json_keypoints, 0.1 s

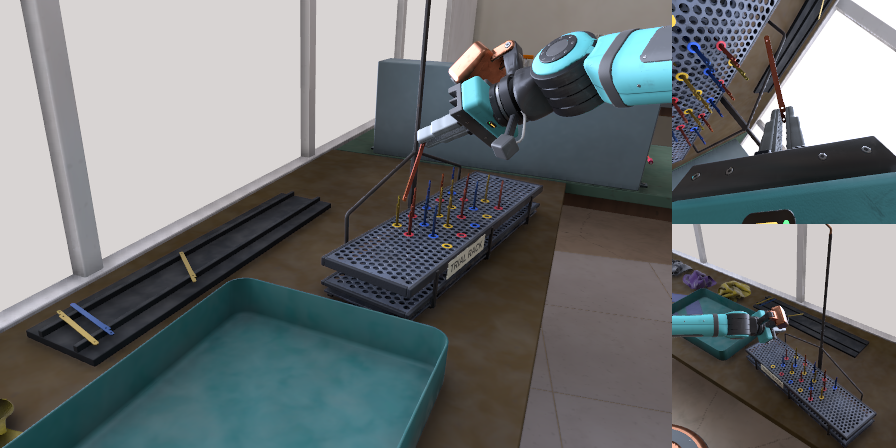R 668 -75 239, 85 15 -51, 17 83 53, 7. Base. Camera 189 600 438, 65 -65 -39, -70 -72 2
{"arm": {"points": [566.5, -93.3, 300.1, 666.1, -86.2, 232.1, 670.6, -63.4, 246.7]}, "base": [0.0, 0.0, 0.000]}

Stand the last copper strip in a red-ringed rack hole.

{"arm": {"points": [533.4, -133.1, 304.5, 640.0, -127.9, 248.2, 639.0, -103.3, 254.3]}, "base": [-0.1, 0.0, 0.000]}
